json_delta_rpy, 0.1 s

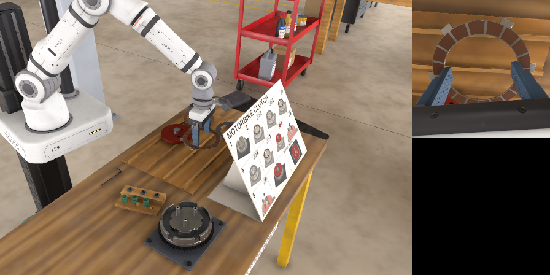R 539 313 125, -1 0 -100, 34 -94 -1, 78. Base. Camera 1215 -395 803, -56 60 -57, 72 69 3

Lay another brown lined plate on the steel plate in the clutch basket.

{"arm": {"position": {"x": 8.2, "y": -26.9, "z": 0.3}, "rotation": {"roll": 0.0, "pitch": 0.3, "yaw": -0.4}, "grip": 0.74}}
